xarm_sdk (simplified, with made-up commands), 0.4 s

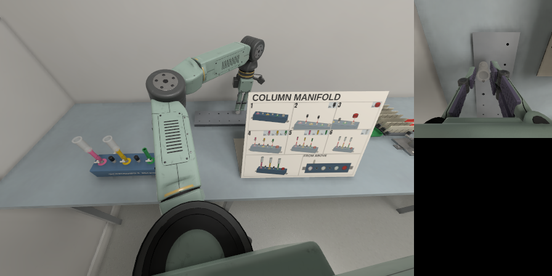R 766 -273 70, 0 0 -100, -99 16 0, 29. Base. Head -10 50. Camera 232 -14 488, 64 -11 -76, -18 -98 0
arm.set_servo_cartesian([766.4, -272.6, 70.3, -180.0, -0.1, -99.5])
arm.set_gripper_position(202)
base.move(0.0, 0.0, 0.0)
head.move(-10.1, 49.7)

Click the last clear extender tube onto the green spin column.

arm.set_servo_cartesian([766.4, -272.7, 70.5, -180.0, -0.1, -99.5])
arm.set_gripper_position(83)
base.move(-0.2, 0.0, 0.0)
